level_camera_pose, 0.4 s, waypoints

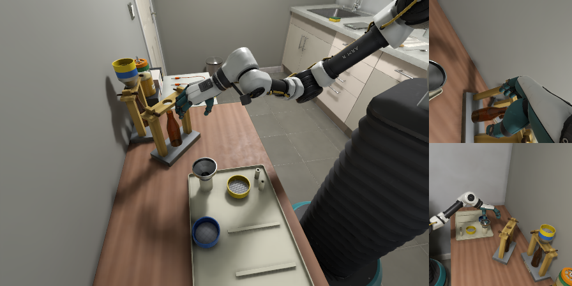R -82 379 546, -33 90 28, -90 -20 -39, 76, tips 15 1 125, 21 93 126, 4 92 125, -13 93 121, -28 94 107. Base. Camera 619, -2 69 72, 100 3 0
R479595386467590528410480461076t500500500i500500500m500500500r500500500l500500500 B500500500

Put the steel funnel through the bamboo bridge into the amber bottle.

R487603370453584525435486425076m500499500l500500501
